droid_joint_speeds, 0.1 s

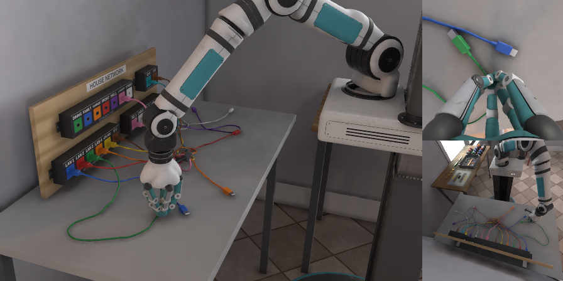R joints -41 55 85 -3 40 -62, 520 385 30, 1 -3 -100, -25 97 -4, 0, tips 0 -6 147, 10 -4 149, 5 5 150, -5 5 151, -11 -4 148. Torso joints 731. Base. Camera 76 1346 707, 28 -86 -41, -95 -32 3

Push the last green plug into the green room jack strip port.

[0.00, -0.22, 0.08, 0.01, 0.15, -0.01, 0.90, 0.000, 0.000, 0.000, 0.000, 0.000, 0.000, 0.000, 0.000, 0.000, 0.000, 0.000, 0.000, 0.000, 0.000, 0.000, 0.000, 0.000, 0.000, 0.00]
